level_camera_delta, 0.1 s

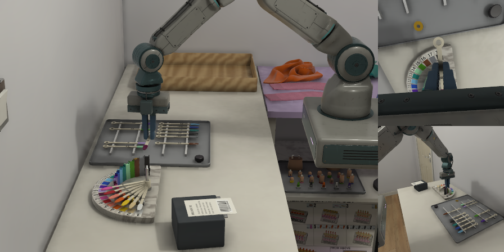R -109 686 1637, 0 100 0, 99 0 -12, 7. Base. Camera 806, 0 37 93, 100 0 0

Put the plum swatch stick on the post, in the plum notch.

R484501443500555500493 B500500500
